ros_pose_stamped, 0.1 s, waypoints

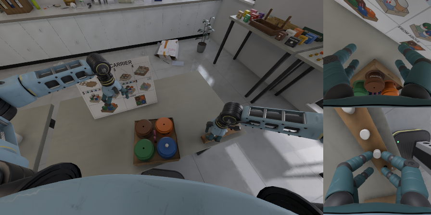R 365 -238 45, -1 0 -100, -100 8 1, 14, tips 19 -15 131, 19 15 130, -19 15 130, -19 -15 130. L 464 278 152, 0 0 -100, 83 -55 0, 79, tips 19 48 131, 19 -47 131, -19 -48 131, -19 48 131. Base. Head 6 56. Camera 124 7 630, 55 6 -83, 10 -100 0
right_pose: {position: {x: 0.3647, y: -0.2378, z: 0.0449}, orientation: {x: 0.677, y: -0.736, z: -0.002, w: 0.003}}
right_gripper: {position: 0.0140}
right_thumb: {thumb_x: 0.0187, thumb_y: -0.0150, thumb_z: 0.1308}
right_index: {index_x: 0.0186, index_y: 0.0152, index_z: 0.1304}
right_middle: {middle_x: -0.0186, middle_y: 0.0153, middle_z: 0.1304}
right_ring: {ring_x: -0.0186, ring_y: -0.0154, ring_z: 0.1304}
left_pose: {position: {x: 0.4638, y: 0.2785, z: 0.1519}, orientation: {x: 0.881, y: 0.472, z: 0.000, w: 0.001}}
left_gripper: {position: 0.0789}
left_thumb: {thumb_x: 0.0187, thumb_y: 0.0477, thumb_z: 0.1309}
left_index: {index_x: 0.0186, index_y: -0.0474, index_z: 0.1311}
left_middle: {middle_x: -0.0186, middle_y: -0.0476, middle_z: 0.1311}
left_ring: {ring_x: -0.0186, ring_y: 0.0480, ring_z: 0.1312}
base: {forward: 0.0000, left: 0.0000, turn_left: 0.000}
head: {pan: 0.100, tilt: 0.980}

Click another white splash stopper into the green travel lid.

right_pose: {position: {x: 0.3648, y: -0.2377, z: 0.0449}, orientation: {x: 0.677, y: -0.736, z: -0.001, w: 0.002}}
right_gripper: {position: 0.0102}
right_thumb: {thumb_x: 0.0187, thumb_y: -0.0126, thumb_z: 0.1314}
right_index: {index_x: 0.0186, index_y: 0.0128, index_z: 0.1312}
right_middle: {middle_x: -0.0186, middle_y: 0.0130, middle_z: 0.1312}
right_ring: {ring_x: -0.0186, ring_y: -0.0131, ring_z: 0.1311}
left_pose: {position: {x: 0.4634, y: 0.2791, z: 0.1519}, orientation: {x: 0.882, y: 0.472, z: 0.000, w: 0.000}}
left_gripper: {position: 0.0794}
left_thumb: {thumb_x: 0.0187, thumb_y: 0.0475, thumb_z: 0.1309}
left_index: {index_x: 0.0186, index_y: -0.0483, index_z: 0.1310}
left_middle: {middle_x: -0.0186, middle_y: -0.0486, middle_z: 0.1310}
left_ring: {ring_x: -0.0186, ring_y: 0.0477, ring_z: 0.1313}
base: {forward: -0.0003, left: 0.0001, turn_left: 0.000}
head: {pan: 0.097, tilt: 0.979}
